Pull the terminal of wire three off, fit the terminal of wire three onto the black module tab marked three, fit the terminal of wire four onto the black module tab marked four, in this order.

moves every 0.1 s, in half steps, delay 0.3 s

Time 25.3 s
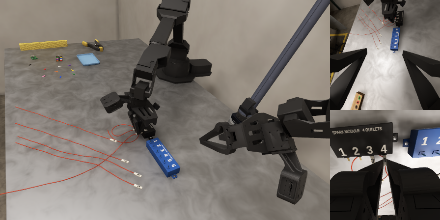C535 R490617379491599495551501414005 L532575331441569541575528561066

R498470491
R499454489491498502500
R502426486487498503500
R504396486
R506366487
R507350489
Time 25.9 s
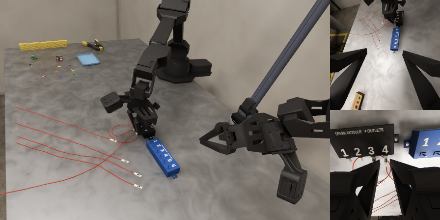C535 R490617380491600496551501414018 L532575331441569541575528561066

R508354492
R506374491
R506400491
hold
hold
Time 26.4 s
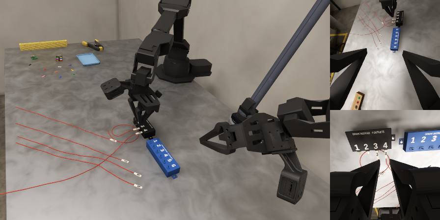C535 R491605381491600496552501414018 L532575331441569541575528561066

hold
R501442490
hold
hold
hold
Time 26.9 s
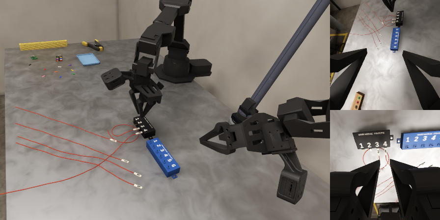C535 R492600381491600496552501414018 L532575331441569541575528561066

hold
hold
hold
hold
hold
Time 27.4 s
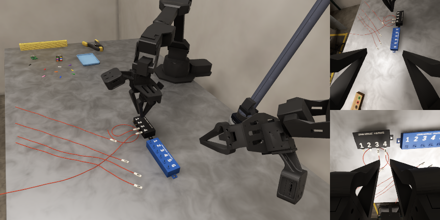C535 R492600381491600496552501414018 L532575331441569541575528561066

done
